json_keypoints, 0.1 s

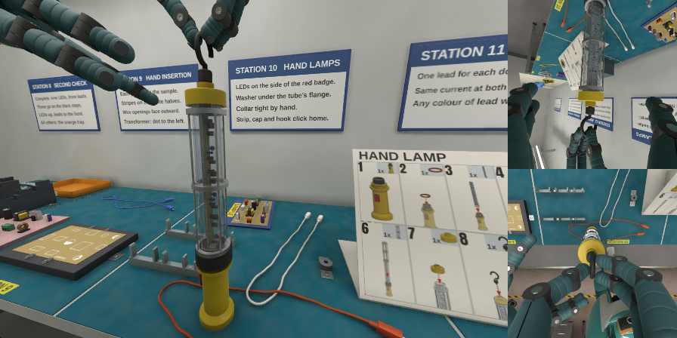R 438 55 397, 3 -1 -100, -20 -98 0, 6, tips 0 -12 145, 12 12 146, -12 10 147. L 416 129 335, 28 -82 -50, 95 32 -1, 126, tips 0 76 145, 12 -74 147, -12 -74 147. Base. Camera 201 -1 284, 98 -1 -20, -1 -100 0
{"right": {"points": [434.6, 56.0, 516.5, 440.3, 67.4, 396.5, 435.3, 42.3, 396.6], "thumb": [0.0, -11.5, 145.5], "index": [11.5, 12.1, 146.3], "middle": [-11.5, 10.3, 146.6]}, "left": {"points": [382.6, 227.8, 394.9, 484.8, 152.9, 334.3, 346.5, 105.9, 335.1], "thumb": [0.0, 75.6, 145.4], "index": [11.5, -73.9, 146.7], "middle": [-11.5, -74.4, 146.7]}, "base": [0.0, 0.0, 0.000]}

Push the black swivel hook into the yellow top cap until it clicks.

{"right": {"points": [434.6, 56.1, 516.6, 441.5, 72.5, 396.5, 434.2, 37.2, 396.7], "thumb": [0.0, -19.5, 145.5], "index": [11.5, 20.2, 146.3], "middle": [-11.5, 18.4, 146.5]}, "left": {"points": [383.0, 227.8, 395.3, 485.1, 152.9, 334.4, 346.7, 105.9, 335.5], "thumb": [0.0, 76.1, 145.1], "index": [11.5, -73.9, 146.4], "middle": [-11.5, -74.5, 146.3]}, "base": [0.1, 0.0, 0.000]}
